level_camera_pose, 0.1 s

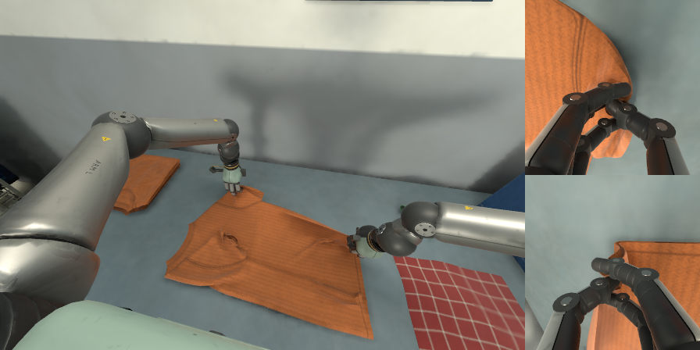R 327 623 287, 7 92 38, -19 39 -90, 0, tips 0 0 142, 23 -13 140, 0 13 149, -23 -9 140. L -118 630 534, 1 100 0, 20 -1 98, 0, tips 0 2 141, 23 11 140, 0 -13 150, -23 11 141. Base. Head 12 45. Camera 692, 0 71 71, 100 0 0
R582656322507592538481539410000t500500500i500500500m500500500r500500500 L470658384501600500520499598000t500500500i500500500m500500500r500500500 B500500500 E500500

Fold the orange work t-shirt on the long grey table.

Rt500519487m500475489r500499499 L469654381502600503519497598000t500482489m500525488r500504498
